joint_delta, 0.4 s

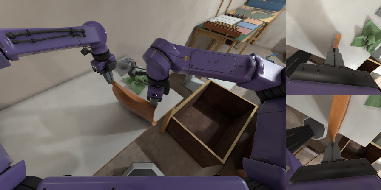R joints 110 32 94 114 72 118 -35, 378 -46 1058, 0 0 -100, 98 -19 0, 5. L joints 139 30 47 93 -21 -93 -55, 521 167 1054, 0 0 -100, 83 -56 0, 6. Torso joints 716. Base. Head 0 52. Camera 126 0 1426, 62 0 -78, 0 -100 0

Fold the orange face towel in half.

R552444494411529527324502 L626571430574552452618501 B500500500 E500500
